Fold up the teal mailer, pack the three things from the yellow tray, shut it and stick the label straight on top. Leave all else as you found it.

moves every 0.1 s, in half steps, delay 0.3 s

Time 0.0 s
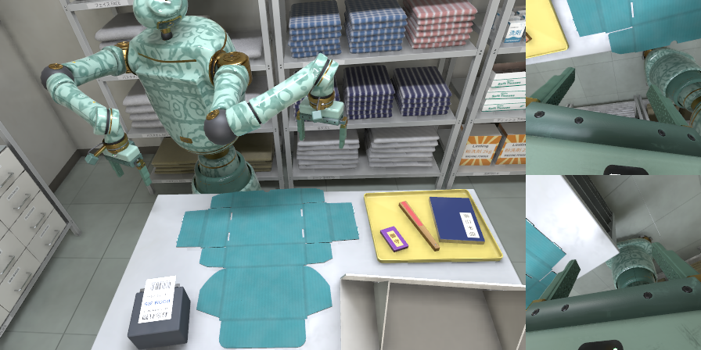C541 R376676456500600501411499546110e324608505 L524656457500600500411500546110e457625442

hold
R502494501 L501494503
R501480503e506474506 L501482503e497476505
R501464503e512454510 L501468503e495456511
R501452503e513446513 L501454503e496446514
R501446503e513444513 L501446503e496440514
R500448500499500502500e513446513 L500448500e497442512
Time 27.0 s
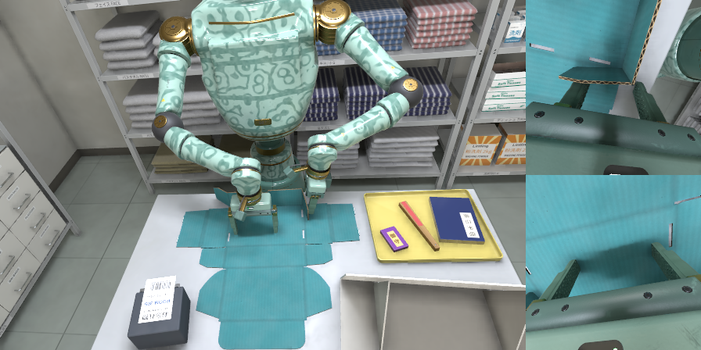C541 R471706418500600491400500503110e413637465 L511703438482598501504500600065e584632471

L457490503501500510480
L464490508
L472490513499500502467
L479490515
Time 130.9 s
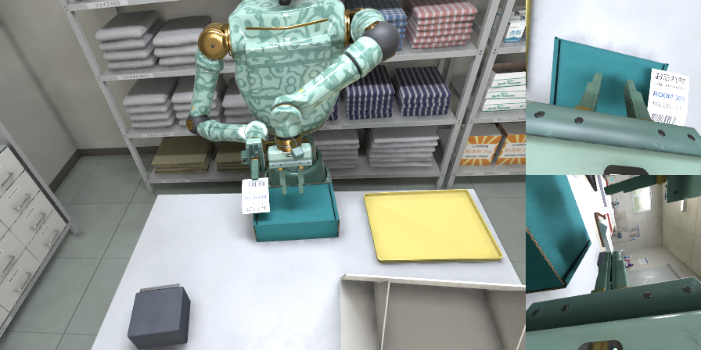C541 R477672438499505400499400495000e418680534 L501670420501595469400502502035e561590465

R536502504
hold
hold
R500500500
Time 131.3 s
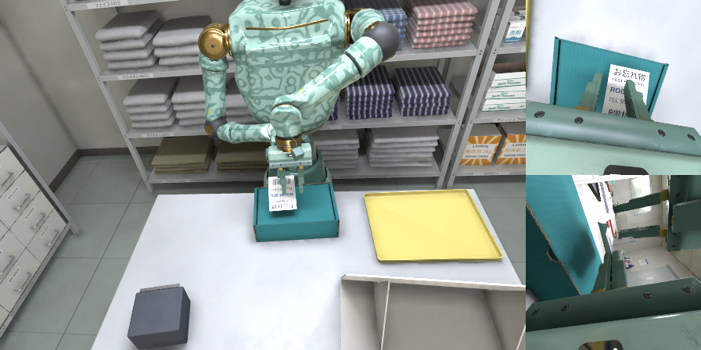C541 R494674440499505400499400495000e434684532 L501669420501595469400502502035e561590465

hold
R501508498
R501524496504502501500
R499532494507502500500 L496504495
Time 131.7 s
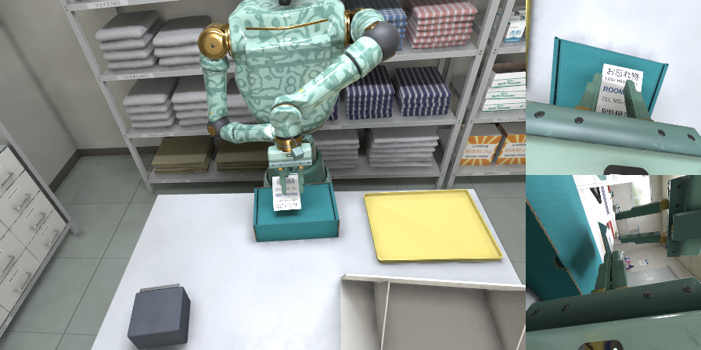C541 R496674440499505400499400495000e435684532 L501669420501595469400502502035e561590465

R499530497 L493516486
R500528500 L486530474
R500528500 L479544463
R500520500 L481552464
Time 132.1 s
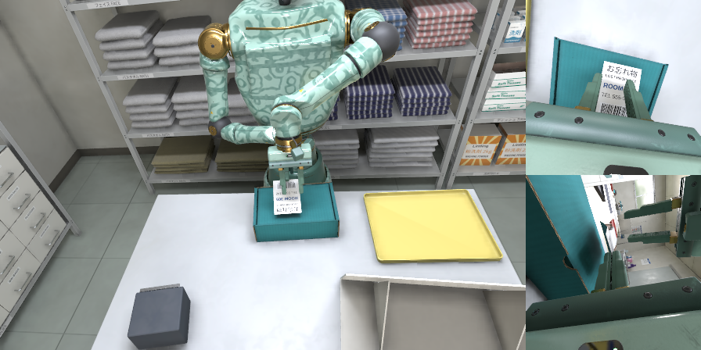C541 R496678439498507400499400493000e436684533 L501670419501595469400502502035e560590465

L488556475e468546501
R501500503 L495550490
L497538498
L500524500
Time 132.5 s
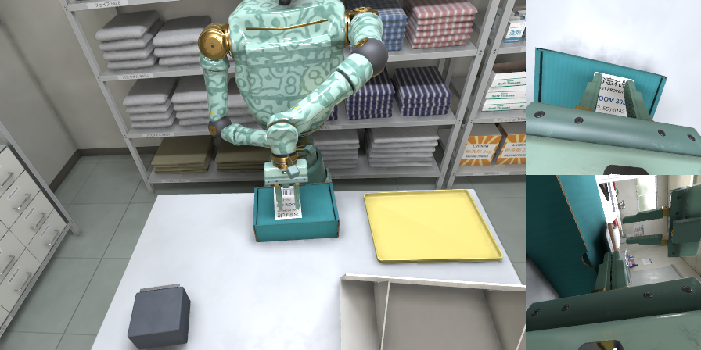C541 R496684439498508400499400492000e436685533 L497679412501595469400502502035e554601464

L500512500
hold
hold
R501494503500500500513
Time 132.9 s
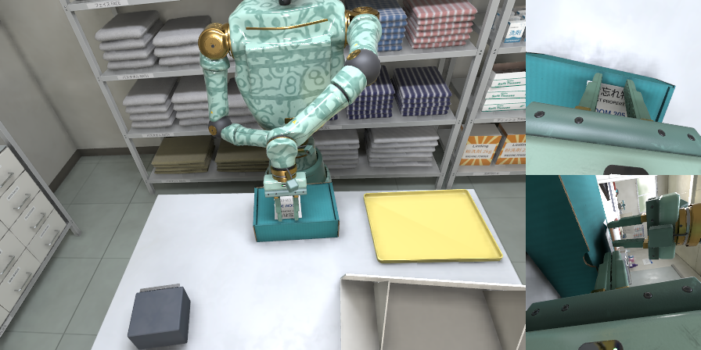C541 R496684439498508400499400492000e436684533 L496686411501595468400502502035e551606465

R501490506 L500510500
R501492517
R500498533
R498508547e488502530
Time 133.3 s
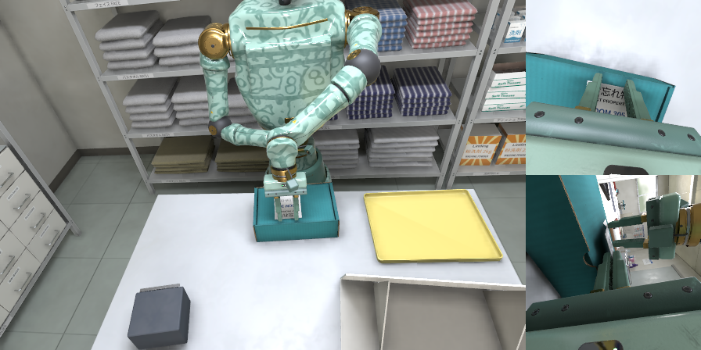C541 R496684439498508400499400492013e436685533 L496686411501595468400502502035e551606464

R499516549e488500530
R499526523
R499530494 L501510503
R499520487 L500510514
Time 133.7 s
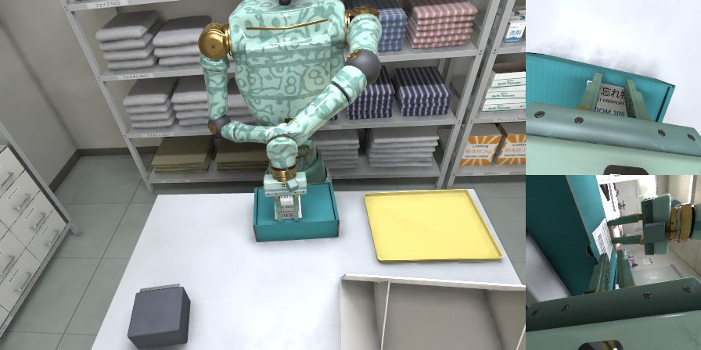C541 R496684446498508400499400492013e434685538 L496686411501595468400502502035e551606464

L501510532
L501510553
L501510568
L502510573
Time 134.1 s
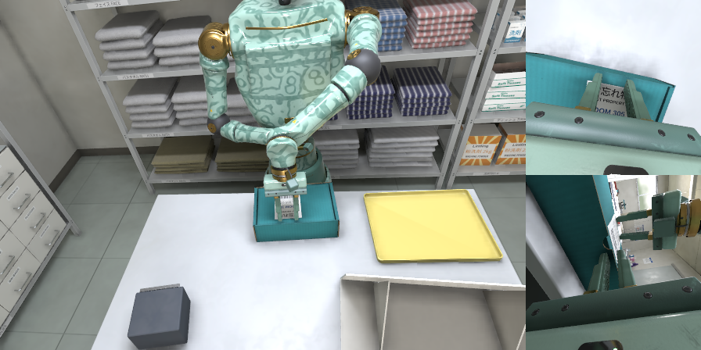C541 R496689448498508400499400492013e434685539 L496686411501595468400502502035e551605464

L501510575
R501500496 L502510570e501478503
L502510563
L502508552
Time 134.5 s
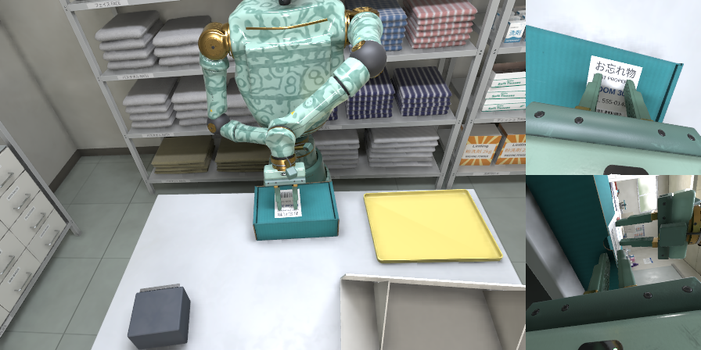C541 R496689449498508400499400492013e434685540 L496687423501594466400501502035e554600464

L503506540
L502490523
R499498497 L504468512
R491488506 L516440501503500499500
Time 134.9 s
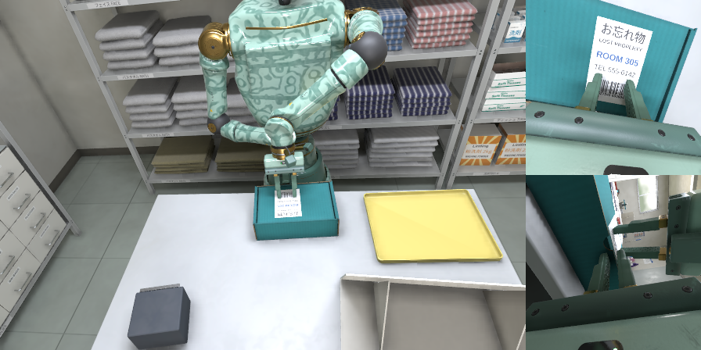C541 R496689449498508400499400492013e434685540 L496687434501594467400501502035e554595465

R480474516503500499500 L531428496503500499535
R464462515512500500500 L549432494
R448454507520500499500 L566442490
R439454498524500499500 L573450490500500500500
